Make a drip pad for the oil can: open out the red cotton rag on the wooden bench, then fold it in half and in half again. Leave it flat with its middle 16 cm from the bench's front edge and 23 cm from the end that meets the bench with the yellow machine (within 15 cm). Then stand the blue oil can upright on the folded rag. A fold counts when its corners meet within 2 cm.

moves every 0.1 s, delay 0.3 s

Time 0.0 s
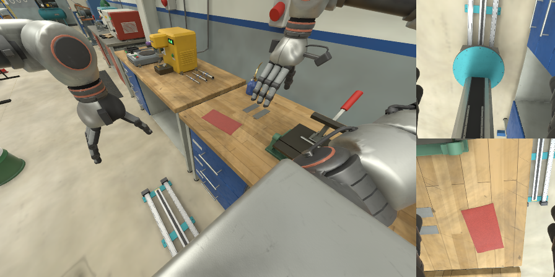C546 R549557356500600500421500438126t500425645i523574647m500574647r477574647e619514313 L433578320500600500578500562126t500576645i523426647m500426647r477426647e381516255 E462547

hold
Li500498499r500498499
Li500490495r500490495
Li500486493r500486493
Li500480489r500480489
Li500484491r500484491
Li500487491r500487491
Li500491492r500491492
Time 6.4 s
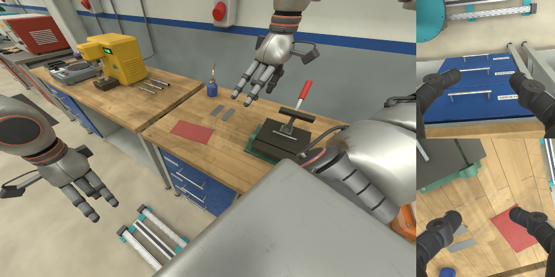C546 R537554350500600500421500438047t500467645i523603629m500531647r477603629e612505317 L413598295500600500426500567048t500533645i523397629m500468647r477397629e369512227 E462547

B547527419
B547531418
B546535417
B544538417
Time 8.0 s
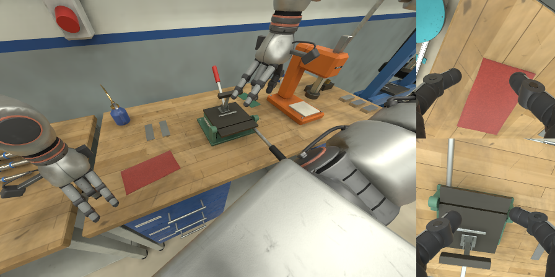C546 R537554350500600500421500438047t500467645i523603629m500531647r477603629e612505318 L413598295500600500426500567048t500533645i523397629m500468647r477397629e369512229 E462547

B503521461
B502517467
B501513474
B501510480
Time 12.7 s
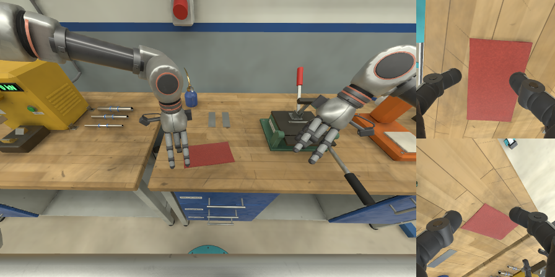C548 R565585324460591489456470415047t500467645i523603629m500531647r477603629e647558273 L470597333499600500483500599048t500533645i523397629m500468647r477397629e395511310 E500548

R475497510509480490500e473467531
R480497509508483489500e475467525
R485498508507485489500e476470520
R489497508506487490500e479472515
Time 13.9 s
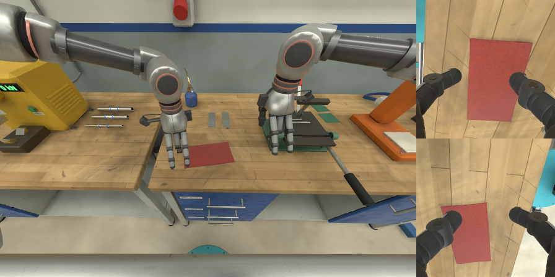C548 R544584336500600500516500401047t500467645i523603629m500531647r477603629e621529304 L470597333500600500483500599048t500533645i523397629m500468647r477397629e395511311 E500548

R469521503 L506507500
R464527505 L506512500
R466529505 L506515500500501500500
R470532503 L506518500
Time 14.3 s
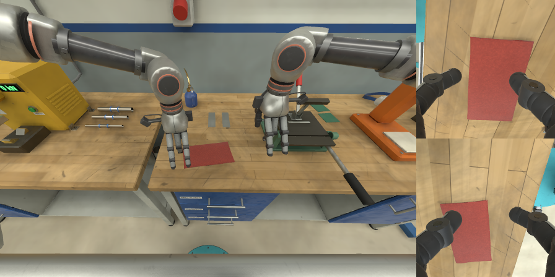C547 R539587337500600500516500401047t500467645i523603629m500531647r477603629e618529307 L470598333499600500483500599048t500533645i523397629m500468647r477397629e395511311 E500548

R474534502 L506521499
R477536502 L506525499500501499500
R481538503e482514512 L504529500
R486540502 L502531500
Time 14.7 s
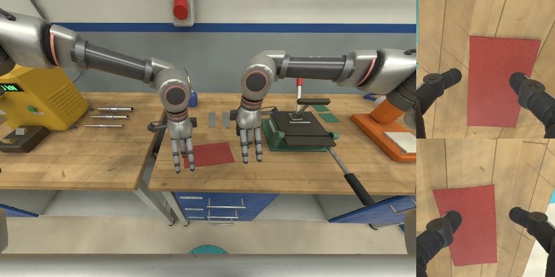C548 R525600338501600500516500401047t500467645i523603629m500531647r477603629e606533316 L473605333499600500483500599048t500533645i523397629m500468647r477397629e399514314 E500548

R492539501501501501500 L502531500
R497532500 L501527500
R500524500 L501522500
R500517500500500500500 L500517499
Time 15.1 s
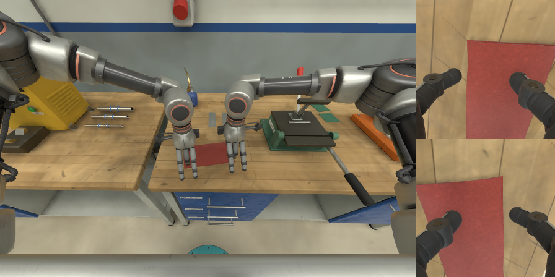C548 R518617339500600500515500401047t500467645i523603629m500531647r477603629e597540322 L475618332500600500484500599048t500533645i523397629m500468647r477397629e402520318 E500548

R500512499 L500513500
R500506500 L499507500
R500503500
L500504500
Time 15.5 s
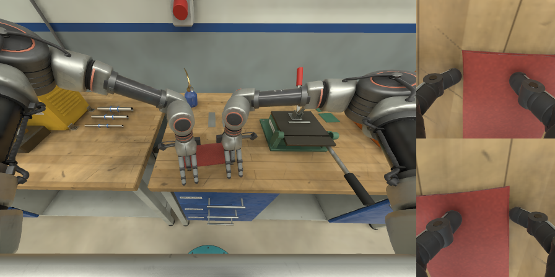C548 R517627339500600500515500401047t500467645i523603629m500532647r477603629e596547323 L475628332500600500484500599048t500533645i523397629m500468647r477397629e404526321 E500548

hold
hold
hold
hold
R500501500 L499502501m500499500
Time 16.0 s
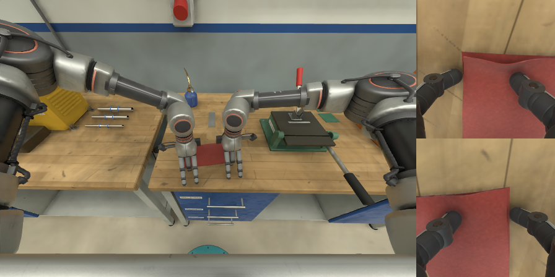C547 R517628339500600501515501401047t500467645i523603629m500532647r477603629e596547324 L475628333500600501484499599047t500534645i523397629m500469646r477397629e405526322 E500548

R500500501 L499501501
R500500501
L500501500
hold
Lt500501501
hold
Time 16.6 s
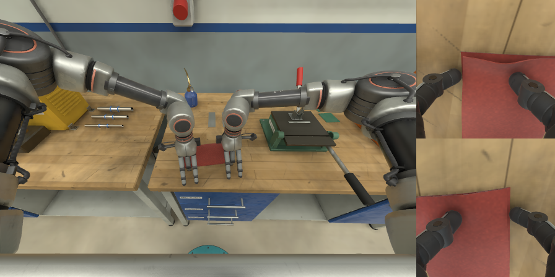C548 R517628339500600500515500401047t500467645i523603629m500532647r477603629e596547324 L475628333500600501484500599048t500533645i523397629m500468647r477397629e405526322 E500548

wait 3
R500500500t500502500m500497500 Lt500498500m500502500
Rt500505500m500495500 L500501500t500495500m500505500
Rt500505500m500495500
Rt500505500m500495500 Lt500495500m500505500
R500499500t500505500m500495500 L499500500t500494500m500505500
Rt500505500m500495500 Lt500494500m500505500
Rt500505500m500495500 L500500500t500494500m500505500
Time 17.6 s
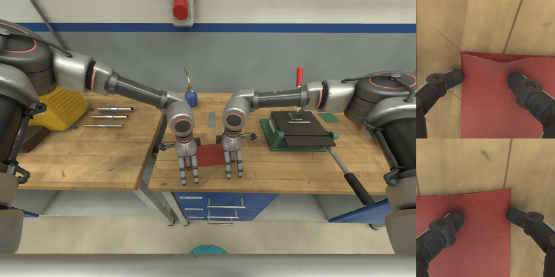C548 R517628339500600500515500401039t500470645i523603629m500527647r477603629e596547324 L475628333500600501484499599041t500530645i523397629m500472647r477397629e405526322 E500548

Rt500505500m500495500 Lt500494500m500505500
R500499501t500505500m500495500 Lt500494500m500505500
Rt500505500m500494500 L500499500t500494500m500505500
Rt500505500m500494500 Lt500494500m500505500
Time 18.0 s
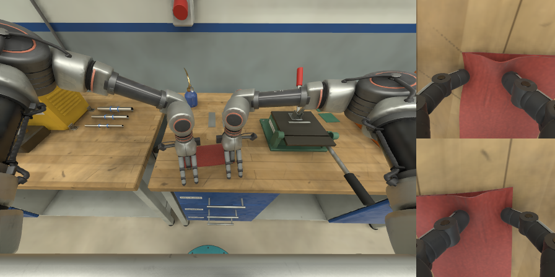C548 R517627339500600500515500401029t500475645i523603629m500522647r477603629e596547324 L475627333500600500484500599031t500525645i523397629m500477647r477397629e405526321 E500548

Rt500506500m500494500 Lt500494500m500505500
Rt500506500m500493499 Lt500494500m500506500
Rt500506500m500493499 Lt500494500m500506500
Rt500506500m500493500 Lt500494500m500506500
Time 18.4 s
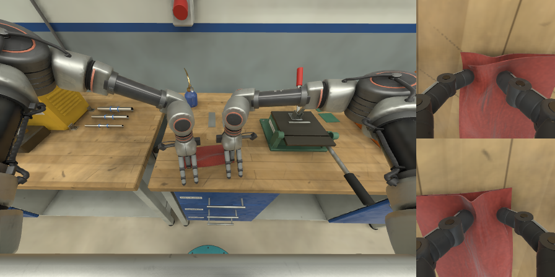C548 R517627339500600500515500401021t500479645i523603629m500518647r477603629e596547324 L475627333500600500484500599021t500520645i523397629m500481647r477397629e404526321 E500548

Rt500506500m500494500 Lt500493499m500506499
Rt500506500m500494500 Lt500493499m500507499
R500500500t500506499m500493499 Lt500493499m500507499
Rt500506499m500494499 Lt500498499m500507499
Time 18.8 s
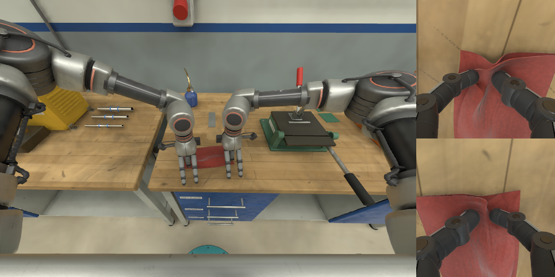C548 R517627339500600500515500401007t500486645i523603629m500511647r477603629e596547324 L475627333500600500484500599011t500515646i523397629m500486647r477397629e404526321 E500548

Rt500506499m500494499 Lt500492497i500502502m500511496r500502502
Rm500493499 Lt500486494i500506505m500520490r500506505
Rt500507497i500498501m500489495r500498501 Lt500481491m500527485
Rt500513494i500494505m500479489r500494505 Li500506505m500526486r500506505
Rt500519490i500494505m500472483r500494505 Li500506505r500506505
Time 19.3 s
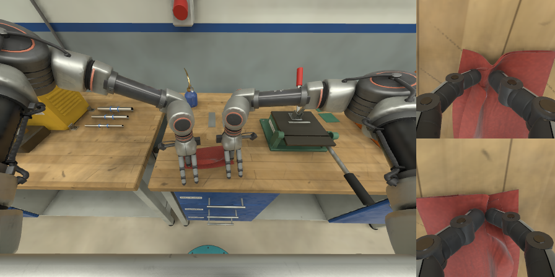C548 R517627339500600500515500401000t500490646i523603629m500507648r477603629e596547324 L475627333500600500484500599006t500512646i523397629m500488648r477397629e404526321 E500548

Ri500494505r500494505 Li500506505r500506505
Rt500518491i500494505r500494505 Li500507505r500507505
Ri500493505m500472484r500493505
Ri500493504r500493504
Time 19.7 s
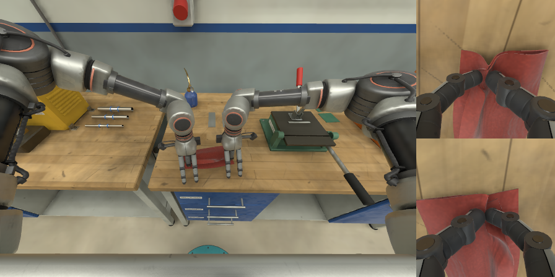C548 R517627339500600500515500401000t500490646i523598633m500507648r477598633e596547324 L475626333500600500485500599002t500509645i523404635m500490647r477404635e404526322 E500548

R501501501i500493504r500493504 Li500504502r500504502
Ri500493504r500493504 Li500505503r500505503
Ri500493504r500493504 Li500505503r500505503
Ri500493504r500493504 Li500505503r500505503
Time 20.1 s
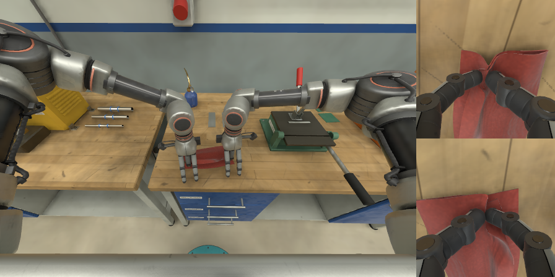C548 R517627339500600500515500401000t500490646i523590639m500507648r477590639e596547324 L475626333500600500485500599002t500509644i523411640m500490647r477411640e404526322 E500548

Ri500493503r500493503
Ri500495503r500495503 Li500502501r500502501
hold
R500499502 L499501502i500501500r500501500
